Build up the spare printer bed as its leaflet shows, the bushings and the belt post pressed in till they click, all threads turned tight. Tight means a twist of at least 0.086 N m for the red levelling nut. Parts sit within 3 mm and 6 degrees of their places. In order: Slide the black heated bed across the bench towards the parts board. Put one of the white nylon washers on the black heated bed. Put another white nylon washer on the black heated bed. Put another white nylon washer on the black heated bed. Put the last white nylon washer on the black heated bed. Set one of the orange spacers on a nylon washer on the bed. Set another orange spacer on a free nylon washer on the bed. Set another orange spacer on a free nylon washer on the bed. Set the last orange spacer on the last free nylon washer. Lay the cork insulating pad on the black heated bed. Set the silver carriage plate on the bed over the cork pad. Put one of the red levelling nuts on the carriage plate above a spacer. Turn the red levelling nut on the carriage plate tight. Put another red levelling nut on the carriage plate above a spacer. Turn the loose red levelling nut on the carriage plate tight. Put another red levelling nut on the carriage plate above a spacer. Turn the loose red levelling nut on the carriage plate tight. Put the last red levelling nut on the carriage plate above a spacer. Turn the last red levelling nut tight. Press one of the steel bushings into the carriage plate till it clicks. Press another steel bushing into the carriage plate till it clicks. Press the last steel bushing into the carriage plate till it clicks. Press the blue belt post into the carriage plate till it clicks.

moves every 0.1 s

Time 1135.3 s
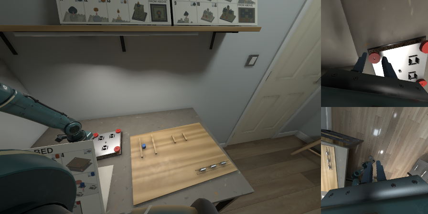C535 R632577249500600500566500425012e626542177 L405635328500600500519500598043e393513297

Le490507492
Le482512484
Le479516480
Le481517481
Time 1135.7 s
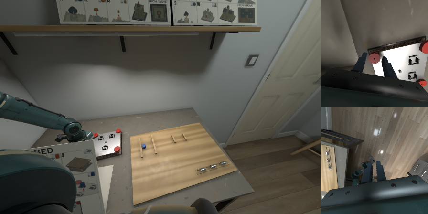C535 R632577249500600500566500425012e626542177 L405635328500600500519500598043e387517291

Le482518481
Le484518482
Le487518484
Le490516487
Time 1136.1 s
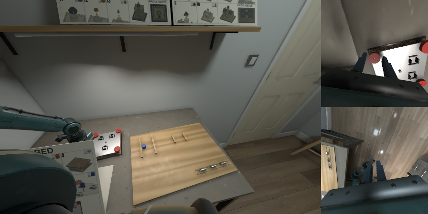C535 R632577249500600500566500425012e626542177 L405635328500600500519500598043e380525284

Le492514489
Le492513488
Le494512491
Le496510493
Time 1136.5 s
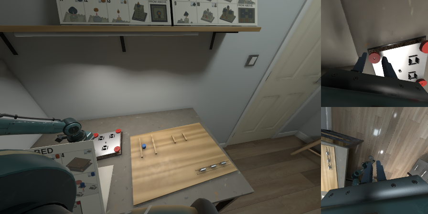C535 R632577249500600500566500425012e626541177 L405635328500600500519500598043e377531279

Le496509493
hold
L500500500e498506496
Le498508496
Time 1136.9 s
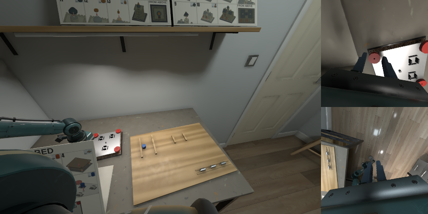C535 R632577249500600500566500425012e626542177 L405635328499600500519500598043e376533277

hold
Le498506497
hold
hold
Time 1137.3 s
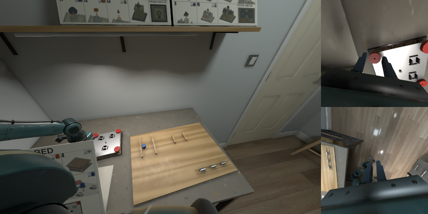C535 R632577249500600500566500425012e626542177 L405635329500600500519500598043e375536275

L501498500500500500492e498504497
L507488501500501500500e497503494
L515478502500503499500
L531482503500506499500
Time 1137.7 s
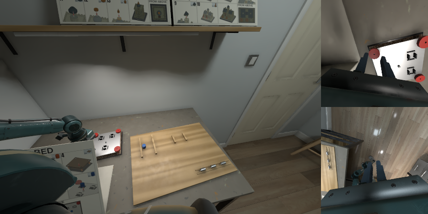C535 R632577249500600500566500425012e626542177 L408630329500600501521499598035e375536273

L547492504500510500500
L556497505500512500500
L557497505500512500500
L557497503500512500500
